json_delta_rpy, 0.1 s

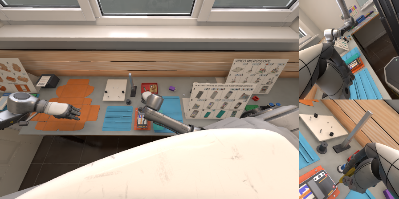R 488 -111 121, 2 1 -100, 100 6 2, 4, tips 17 42 133, 26 62 135, 7 62 134, -11 36 73. L 452 302 240, -9 -29 -95, 30 91 -30, 0, tips 23 -48 87, 19 -50 134, 6 -47 80, -11 -44 71. Base. Head -18 60. Camera 118 -19 837, 47 -16 -87, -31 -95 0

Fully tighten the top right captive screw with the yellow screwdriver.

{"right": {"position": {"x": -0.4, "y": 0.0, "z": 0.3}, "rotation": {"roll": 0.0, "pitch": 0.0, "yaw": 0.7}, "grip": 0.00}}
